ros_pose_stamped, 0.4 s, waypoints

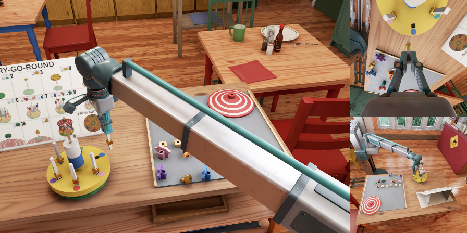R 617 -671 1026, 0 -1 -100, 45 -89 0, 8. Base. Camera 526 73 1649, -13 -77 -63, -98 18 -1
pose: {position: {x: 0.6169, y: -0.6707, z: 1.0258}, orientation: {x: 0.973, y: 0.233, z: -0.002, w: 0.003}}
gripper: {position: 0.0078}
base: {forward: 0.0000, left: 0.0000, turn_left: 0.000}

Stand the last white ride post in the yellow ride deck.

pose: {position: {x: 0.6648, y: -0.6661, z: 1.0149}, orientation: {x: 0.966, y: 0.258, z: 0.000, w: 0.003}}
gripper: {position: 0.0000}
base: {forward: -0.0002, left: 0.0000, turn_left: 0.000}
